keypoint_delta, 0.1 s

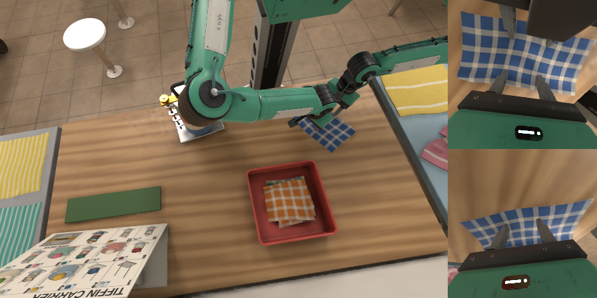R 295 735 388, 19 97 16, -63 0 78, 61. L 362 735 438, -19 97 -15, -63 -1 78, 62. Base. Camera 763, -6 93 36, 100 6 0

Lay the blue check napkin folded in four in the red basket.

R501507501499499499499500499 L500507500499499500499499501
